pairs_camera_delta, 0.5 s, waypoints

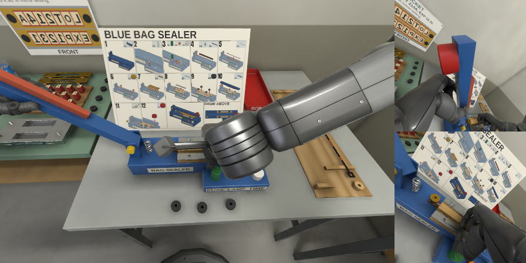R 30 64 440, -2 65 76, -5 -76 65, 6, tips 18 32 107, 18 60 108, 7 45 66, -10 41 59, -21 41 54. L -294 -62 311, 98 9 17, 4 77 -64, 16, tips 15 -25 124, 15 -66 126, 6 -45 62, -10 -43 55, -22 -41 51. Base. Head -4 40. Camera 447, 1 -64 -77

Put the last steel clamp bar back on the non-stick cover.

R: position x=+0 y=+1 z=+0 grip=-1 thumb thumb_x=+1 thumb_y=+0 thumb_z=+0 index index_x=+0 index_y=-1 index_z=+0 middle middle_x=+0 middle_y=+0 middle_z=+0 ring ring_x=+0 ring_y=+0 ring_z=+0 little little_x=+1 little_y=+0 little_z=+0 | L: position x=+0 y=+0 z=+0 rotation rx=+0.0 ry=+0.0 rz=+0.0 grip=-15 thumb thumb_x=+3 thumb_y=-15 thumb_z=-4 index index_x=+2 index_y=+16 index_z=-4 middle middle_x=+0 middle_y=+0 middle_z=+0 ring ring_x=+0 ring_y=+0 ring_z=+0 little little_x=+0 little_y=+0 little_z=+0 | base forward=+0 left=+0 turn_left=+0.0
